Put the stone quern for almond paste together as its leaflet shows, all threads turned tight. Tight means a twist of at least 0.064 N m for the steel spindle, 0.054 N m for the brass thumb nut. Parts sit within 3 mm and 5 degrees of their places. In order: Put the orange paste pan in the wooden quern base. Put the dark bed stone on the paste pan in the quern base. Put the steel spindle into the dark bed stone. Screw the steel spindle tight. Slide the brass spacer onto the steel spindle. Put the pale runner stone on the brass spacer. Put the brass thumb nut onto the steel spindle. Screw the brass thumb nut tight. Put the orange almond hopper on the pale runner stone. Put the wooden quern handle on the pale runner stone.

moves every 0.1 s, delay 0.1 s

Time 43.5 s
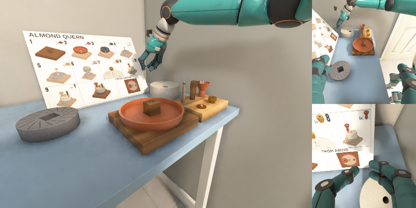C522 R488522409463579549579499561017t500482646i512517647m488517647e565480331 L420472287568555549559500419126t500575645i512426647m488426647e372490205 E469522

hold
hold
hold
Rt500499500i500501500m500501500
Rt500485503i500515503m500515503
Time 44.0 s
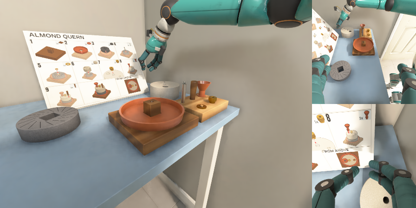C522 R488522409463579549579498561018t500482646i512517647m488517647e565480331 L420472287568555549559500419126t500575645i512426647m488426647e372490205 E469522

Rt500453502i500541502m500541502
Rt500432490i500565493m500565493
Rt500434480i500562486m500562486
Rt500457478i500548480m500549480
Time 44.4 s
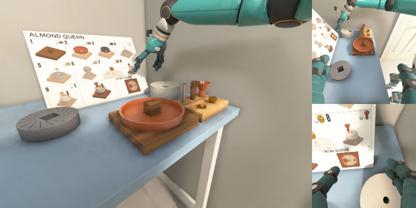C522 R488522409463579549579498561117t500430646i512564648m488564648e565480331 L420472287568555549559500419126t500575645i512426647m488426647e373490205 E469522

Rt500478484i500528483m500528483
Rt500493494
Rt500496496i500506495
Rt500496496
